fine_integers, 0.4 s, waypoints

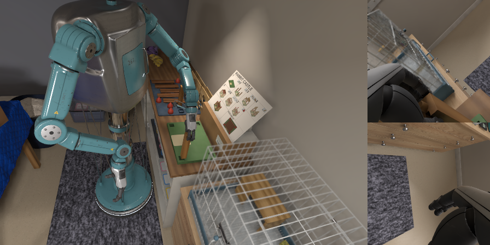R 156 -360 882, -53 -18 -83, 74 -57 -35, 96, tips 15 -12 123, 21 106 124, 4 106 125. L 426 -14 1021, 0 1 -100, -50 87 1, 25, tips 14 -27 124, 20 -66 125, 3 -67 125. Base. Camera 493 -785 1774, -10 75 -65, 95 26 15
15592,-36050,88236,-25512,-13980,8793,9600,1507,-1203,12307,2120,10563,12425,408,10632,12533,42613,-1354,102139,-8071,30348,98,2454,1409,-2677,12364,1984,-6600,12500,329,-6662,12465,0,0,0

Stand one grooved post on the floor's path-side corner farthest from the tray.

15585,-36049,88241,-25515,-13981,8795,9600,1500,-1198,12309,2123,10560,12426,403,10630,12534,42052,-1658,101596,-8049,30402,38,1026,1701,-5845,11082,1981,-4416,11706,400,-5592,12060,13,-54,-6
